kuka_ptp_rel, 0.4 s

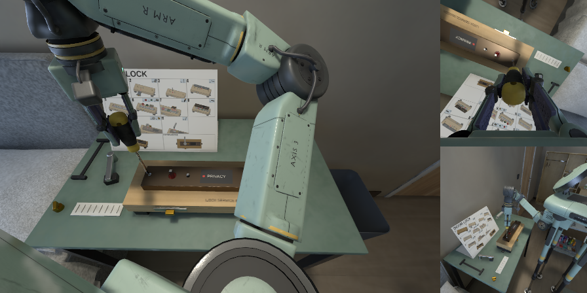R joints 1 112 -55 109 -55 112 -102, 404 316 285, 0 0 -100, -69 72 0, 31. Torso joints 607. Base. Head 22 48. Camera 229 30 534, 62 25 -74, 37 -93 0

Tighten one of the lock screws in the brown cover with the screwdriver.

PTP_REL {A1 1.69, A2 1.42, A3 -1.54, A4 0.79, A5 0.90, A6 -2.40, A7 -24.29}
GRIP(0.0)
